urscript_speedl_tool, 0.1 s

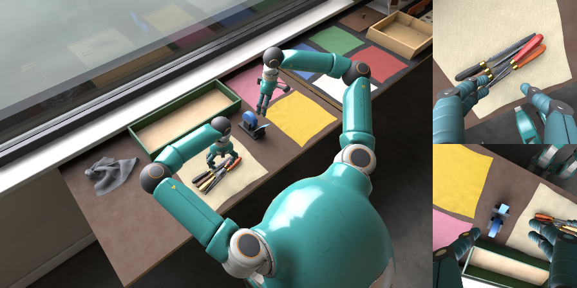R 186 884 867, 0 100 0, -42 0 -91, 82, tips 0 -51 146, 12 49 147, -12 49 147. L 4 1022 670, 1 100 0, 99 -1 12, 53, tips 0 35 146, 12 -35 147, -12 -35 146. Base. Camera 1119, -2 80 60, 100 2 0

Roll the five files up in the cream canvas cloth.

speedl(in_tool([0.016, 0.035, 0.017, 0.01, 0.00, -0.32]), a=5) # right
rq_move(96) # right
set_thumb([0.000, 0.000, 0.000]) # right
set_index([0.000, 0.000, 0.000]) # right
set_middle([0.000, 0.000, 0.000]) # right
speedl(in_tool([-0.049, -0.056, 0.000, -0.03, 0.07, -0.67]), a=5) # left
rq_move(150) # left
set_thumb([0.000, 0.000, 0.000]) # left
set_index([0.000, 0.000, 0.000]) # left
set_middle([0.000, 0.000, 0.000]) # left
set_base([0.000, 0.000, 0.00])
